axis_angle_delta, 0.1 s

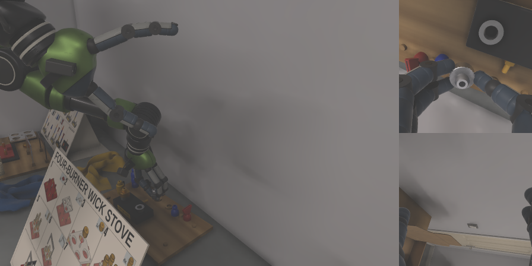R 651 -272 471, 97 -8 -24, 24 -2 97, 126, tips 0 -75 146, 12 74 147, -12 74 147. L 643 56 77, 27 -8 -96, -65 72 -24, 19, tips 0 16 144, 12 -20 146, -12 -19 146. Base. Camera 632 -699 562, 17 91 -37, 98 -19 0

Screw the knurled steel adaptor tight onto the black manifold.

right position: 0.0 0.0 0.0; rotation: -0.50 0.87 0.01 0.1; thumb: 0.0 0.0 0.0; index: 0.0 0.0 0.0; middle: 0.0 0.0 0.0
left position: -1.2 -0.5 0.4; rotation: -0.26 0.13 0.96 37.2; gripper: 0.5; thumb: 0.0 -1.0 -0.4; index: 0.0 0.9 -0.3; middle: 0.0 0.9 -0.3
base: 0.0 0.0 0.0
